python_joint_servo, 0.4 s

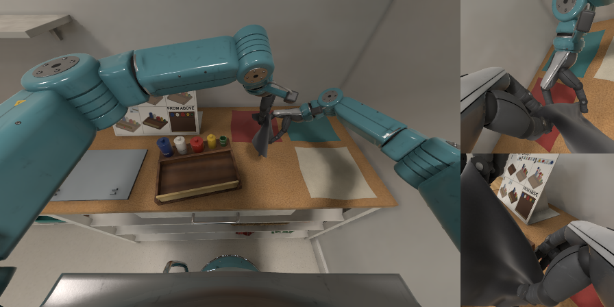R joints 72 37 -70 62 120 -62 -19, 561 -146 936, -41 49 -77, 77 64 0, 34, tips 15 22 125, 21 71 125, 4 71 125. L joints 100 4 -85 85 61 -73 56, 525 -101 1058, 2 -1 -100, -88 47 -2, 0, tips 14 -38 126, 20 -52 126, 7 -50 127. Torso joints 309. Base. Head 0 52. Camera 143 0 1358, 62 0 -79, 0 -100 0
right.servo_j([1.264, 0.643, -1.221, 1.083, 2.098, -1.075, -0.329])
right.gripper.move(0.034)
right.move_thumb(0.015, 0.022, 0.125)
right.move_index(0.021, 0.071, 0.125)
right.move_middle(0.004, 0.071, 0.125)
left.servo_j([1.738, 0.069, -1.483, 1.486, 1.062, -1.273, 0.985])
left.gripper.move(0.000)
left.move_thumb(0.014, -0.038, 0.126)
left.move_index(0.020, -0.052, 0.126)
left.move_middle(0.007, -0.050, 0.127)
torso.move(0.309)
base.move(0.000, 0.000, 0.000)
head.move(0.002, 0.907)

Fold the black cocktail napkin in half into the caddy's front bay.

right.gripper.move(0.019)
right.move_thumb(0.015, 0.030, 0.125)
right.move_index(0.021, 0.063, 0.125)
right.move_middle(0.004, 0.063, 0.125)
left.move_thumb(0.018, -0.069, 0.111)
left.move_index(0.020, -0.032, 0.117)
left.move_middle(0.005, -0.038, 0.120)
head.move(0.000, 0.907)
